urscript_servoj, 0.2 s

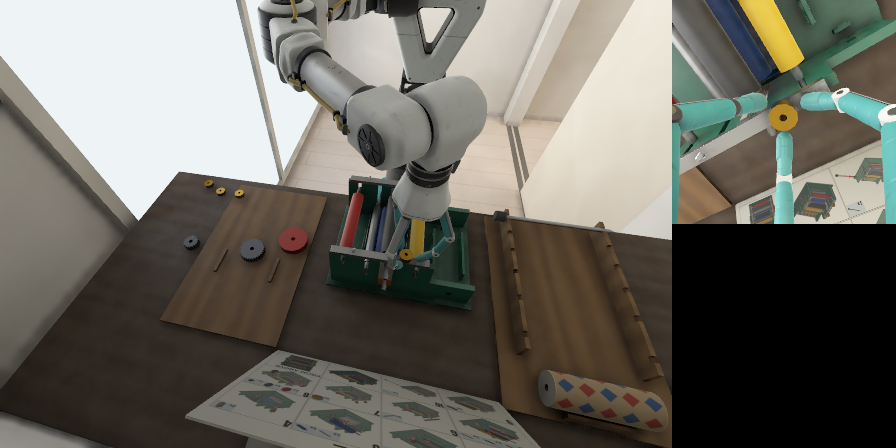R joints 97 14 -93 56 -86 90 -167, 664 2 150, 0 0 -100, 87 49 0, 35, tips 0 -24 200, 21 12 200, -20 12 200. Torso joints 311. Base. Camera 1005 -40 644, -61 -17 -77, -22 97 -4
servoj([1.6966, 0.2399, -1.6186, 0.9846, -1.5083, 1.5712, -2.9160])
rq_move(205)
set_thumb([0.000, -0.024, 0.200])
set_index([0.021, 0.012, 0.200])
set_middle([-0.020, 0.012, 0.200])
set_torso([0.311])
set_base([0.000, 0.000, 0.0000])

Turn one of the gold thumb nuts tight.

servoj([1.6965, 0.2391, -1.6175, 0.9833, -1.5078, 1.5726, -2.9461])
set_index([0.020, 0.011, 0.199])
